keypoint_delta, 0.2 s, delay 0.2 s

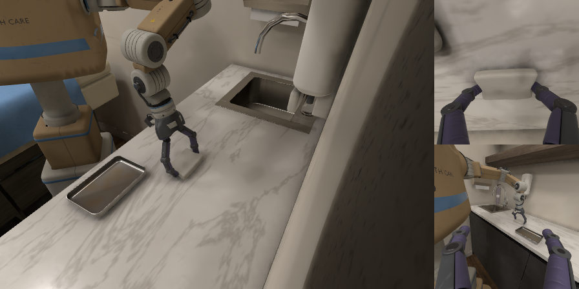R -612 275 497, 97 7 25, 26 -7 -96, 126, tips 0 -74 146, 0 74 147. L -76 473 488, 30 94 -17, 49 0 87, 83, tips 0 50 146, 0 -50 146. Camera 1400, 2 64 76, 100 -3 0

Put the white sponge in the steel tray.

R500500499 L455489523492500488507500514t500498500i500503500
